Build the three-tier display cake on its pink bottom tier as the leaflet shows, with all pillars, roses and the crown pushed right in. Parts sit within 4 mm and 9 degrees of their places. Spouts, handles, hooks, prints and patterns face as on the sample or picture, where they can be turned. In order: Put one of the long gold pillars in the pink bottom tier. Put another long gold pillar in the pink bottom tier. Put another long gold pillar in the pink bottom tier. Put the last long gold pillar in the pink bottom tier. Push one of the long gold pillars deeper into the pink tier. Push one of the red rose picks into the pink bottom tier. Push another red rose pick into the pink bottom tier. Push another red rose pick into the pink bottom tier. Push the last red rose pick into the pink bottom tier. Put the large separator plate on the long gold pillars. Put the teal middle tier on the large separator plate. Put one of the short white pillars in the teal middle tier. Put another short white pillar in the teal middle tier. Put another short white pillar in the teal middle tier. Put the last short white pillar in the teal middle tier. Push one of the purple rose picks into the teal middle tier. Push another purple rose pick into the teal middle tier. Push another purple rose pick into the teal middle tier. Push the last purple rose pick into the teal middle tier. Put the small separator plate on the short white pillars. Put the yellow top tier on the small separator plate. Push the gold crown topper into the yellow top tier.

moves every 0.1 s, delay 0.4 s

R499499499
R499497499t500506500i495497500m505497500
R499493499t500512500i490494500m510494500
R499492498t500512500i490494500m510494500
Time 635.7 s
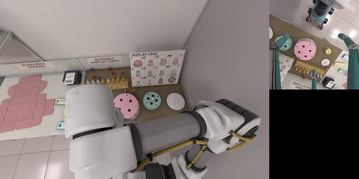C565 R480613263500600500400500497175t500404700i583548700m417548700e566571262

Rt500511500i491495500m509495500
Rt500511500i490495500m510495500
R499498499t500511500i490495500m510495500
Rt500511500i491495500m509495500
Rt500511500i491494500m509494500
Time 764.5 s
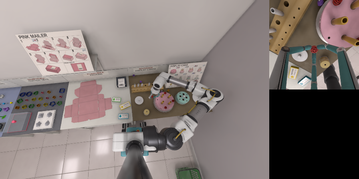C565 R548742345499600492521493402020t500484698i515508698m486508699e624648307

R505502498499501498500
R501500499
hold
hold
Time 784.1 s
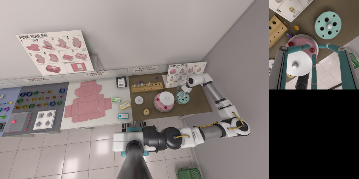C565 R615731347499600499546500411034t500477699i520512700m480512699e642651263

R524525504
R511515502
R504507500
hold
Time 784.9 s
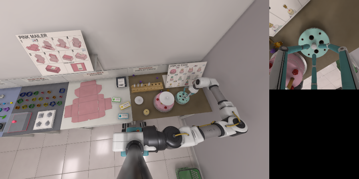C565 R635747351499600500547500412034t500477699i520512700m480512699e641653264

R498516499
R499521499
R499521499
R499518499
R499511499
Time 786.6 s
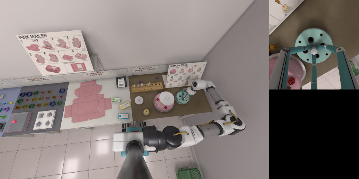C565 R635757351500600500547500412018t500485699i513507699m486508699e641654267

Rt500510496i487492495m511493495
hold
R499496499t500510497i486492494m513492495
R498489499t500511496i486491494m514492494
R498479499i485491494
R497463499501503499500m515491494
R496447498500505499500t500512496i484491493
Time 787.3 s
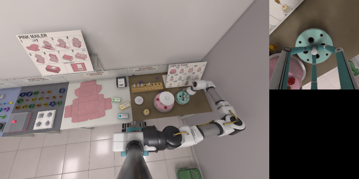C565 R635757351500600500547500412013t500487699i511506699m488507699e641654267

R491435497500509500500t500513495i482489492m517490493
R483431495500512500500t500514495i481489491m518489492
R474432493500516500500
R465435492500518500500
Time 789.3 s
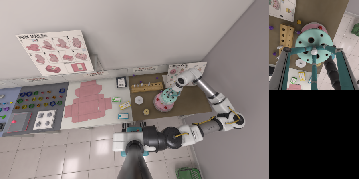C565 R581711339500600500485500401012t500488698i510507699m488507699e640650274

R499499499500499500500
R500501500499498501500
R500504500
R500505500
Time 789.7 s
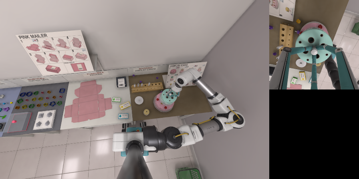C565 R581711339500600500485500401012t500488698i510507699m488507699e640650274

R499506499
R499506499
R499506499
R499506499
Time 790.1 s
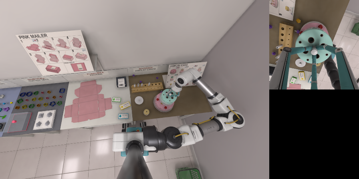C565 R581712339499600499486499401012t500488698i510507699m488507699e640650274

R499506499
R499506499
R499506499
R499505499
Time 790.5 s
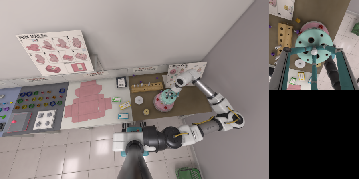C565 R581715339499600499486499401012t500488698i510507699m488507699e640651274

R499505499
R498505498
R498505498
R499498499
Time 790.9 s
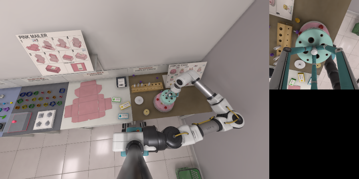C565 R581718339499600499486499401012t500488698i510507699m488507699e640651273

hold
hold
hold
hold
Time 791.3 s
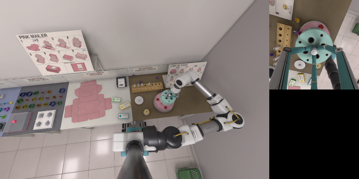C565 R581718339499600499486499401012t500488698i510506698m488507698e640651274

Rt500513496i481488492m520490492
Rt500510497i485490494m516492494
R498499499t500504499i494496498m506497498
Rt500499500i500501500m499500500
Ri501501500
Rt500498500i501501500m498501500
Rt500498500i501501500m498501500
Rt500495500i505503500m495503500
Rt500494500i506503500
Rt500495500
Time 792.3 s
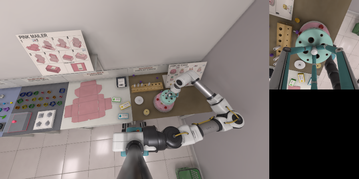C565 R581718339499600499486499401017t500485699i513508699m486508699e640651274

Rt500497501m498501501
Rt500496501i503501501m497501501
R499498498i503502500m497502500
Rm498501500
Rt500499500
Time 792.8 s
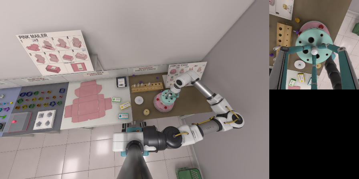C565 R581718339499600499486499401031t500478699i519511699m481511699e640651274

R499497499
R499491499
R499482499t500501500i499499500m501500500
R498473500
R496467503t500503500m502499500
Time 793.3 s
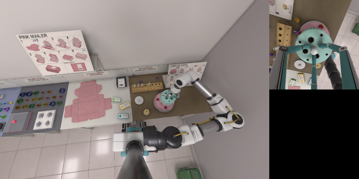C565 R581718339499600499486499401036t500476700i521513699m479512699e640651273

R488472514i499499500
R479484526t500507498i492495498m508495498
R469499539t500502500i497498500m502499500
R463511548t500506498i494497498m506496498
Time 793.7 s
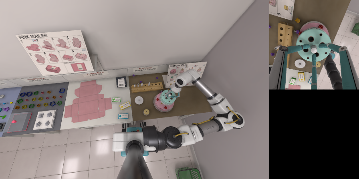C565 R581712339499600499486499401035t500476700i521512699m479512699e640650274

R460520552t500498501i502501501m497501501
R459526553i502501501m498501501e470510554
R460530552501499499500e468510550
R461534551e466511547
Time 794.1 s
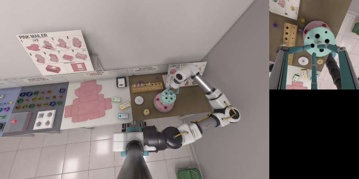C565 R573709350499600499486498401023t500482699i516509698m484509699e634651289

R462536549
R462540548
R464543546
R466546544
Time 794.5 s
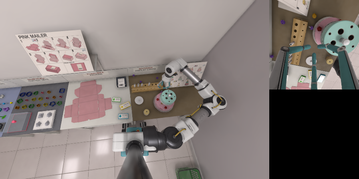C565 R562716365500600498487498401027t500480700i517510699m483510699e623654307

R470548538
R475549532
R483544521
R490535512
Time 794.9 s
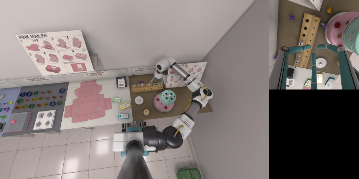C565 R550730381500600498487498401027t500480700i517510699m483510699e611660320

R495521505
hold
hold
hold
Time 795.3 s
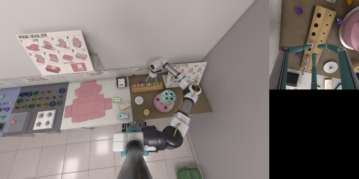C565 R543746391500600498487498401027t500480700i517510699m483510699e602667326

hold
R499503499501500500500
R498507500
R498514500
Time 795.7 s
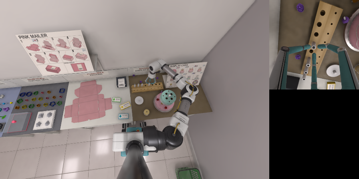C565 R543750392500600499487499401027t500480700i517510699m483510699e601668326

R498518500501500499500
R499519499
R499516498
hold
R499504499
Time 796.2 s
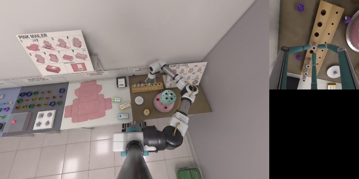C565 R542753393500600500487500401027t500480700i517510699m483510699e600670326

hold
Rt500503500i498499500m502499500
Rt500508500i493496500m507496500
Rt500502499i498499499m503498499
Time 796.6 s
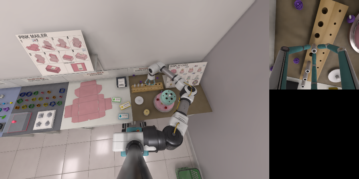C565 R542758393501600500487500401027t500480700i517510699m483510699e600672326

Rt500507498i491495497m510494497
Rt500504500i497499500m503498500
Rt500499501i502501501m498501501
Rt500503499i495497499m505497498
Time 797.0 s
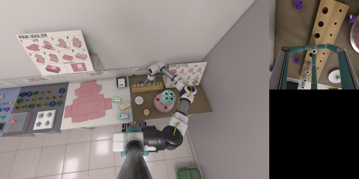C565 R542758393501600500487500401018t500485700i514508699m487508700e600672326

Rt500509496i486492494m514492494
R499497499t500515494i481489492m519489492
R499490499
R499481498t500512495
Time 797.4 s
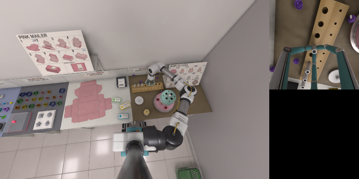C565 R542758393501600500487501401017t500486700i513508699m488507699e600672326

R501467496
R504456493500501500500m518489492
R510446484500502500500
R517442475500503500500
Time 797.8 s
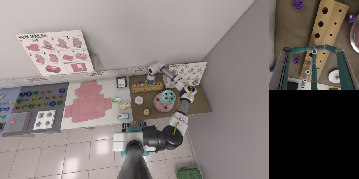C565 R542757393501600500487500401012t500488698i511507698m490506698e600671326

R522440467500504500500
R526442463500504500500
R527444460499504500500e535476470
R528446459499504500500e534476468
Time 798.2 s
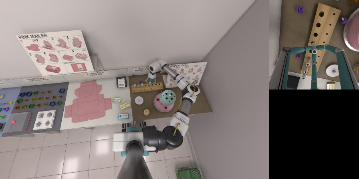C565 R544743390501600501486501401012t500488698i511507698m490506698e606665323

R529448457499504500500
R530449456499505500500
R531450455499505500500
R531452454499505500500
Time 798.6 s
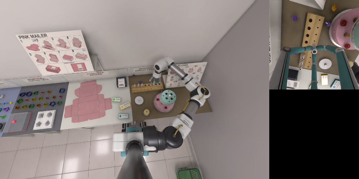C565 R553725379500600501482501402012t500488698i511507698m490506698e617657314

R532455452499505499500
R533457451499505499500
R535462449499505500500
R536467448499504500500
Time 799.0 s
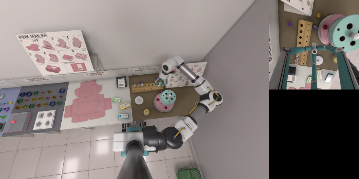C565 R563708365500600501476501403012t500488698i511507698m490506698e627650302

R535480449499504500500
R531493453
R524512463499503500500
R517526473
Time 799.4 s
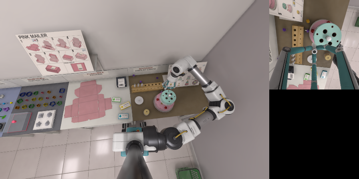C565 R574695349500600501471501404012t500488698i511507698m490506698e636647286

R510532484t500511497i482489492
R504529492499501499500
R501519497
hold
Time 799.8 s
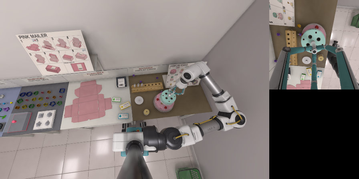C565 R584694335500600501467501405012t500488698i511507698m490506698e641648270

hold
hold
hold
hold
